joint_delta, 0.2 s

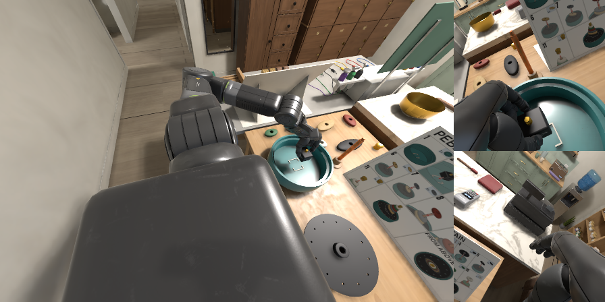R joints 121 27 -79 57 -99 93 -151, 584 -209 544, 0 0 -100, 100 0 0, 96, tips 15 -12 123, 21 106 124, 4 106 125, -13 107 122, -28 104 102. L joints 3 74 -18 125 52 -51 50, 389 300 107, 0 -26 -97, -100 -1 0, 18, tips 14 -24 124, 15 -70 125, 7 -45 62, -10 -42 56, -22 -42 51. Torso joints 385. Base. Head 75 56. Camera 11 69 605, 14 53 -83, 96 -26 0

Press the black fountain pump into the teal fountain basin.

L500500500500500501499485t505459482i508541480m500500500r500501501l501500500 B500500500
